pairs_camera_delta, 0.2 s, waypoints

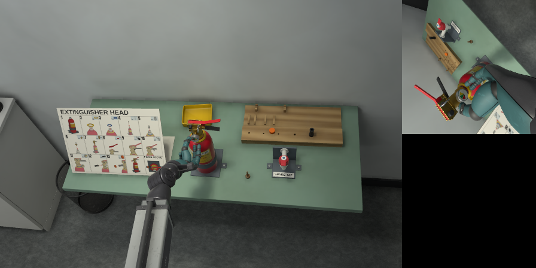R -28 36 1536, 16 -84 52, 45 53 72, 40, tips 15 20 122, 24 75 123, 6 75 123, -9 31 78, -18 33 70. Base. Camera 1557, -15 -54 -83

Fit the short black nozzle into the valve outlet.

position x=-25 y=+14 z=+12 rotation rx=+0.0 ry=+0.1 rz=+0.3 grip=+1 thumb thumb_x=-1 thumb_y=+0 thumb_z=+0 index index_x=+0 index_y=+0 index_z=+0 middle middle_x=+0 middle_y=+0 middle_z=+0 ring ring_x=+0 ring_y=+0 ring_z=-1 little little_x=+0 little_y=+0 little_z=+0 | base forward=+0 left=+0 turn_left=+0.0
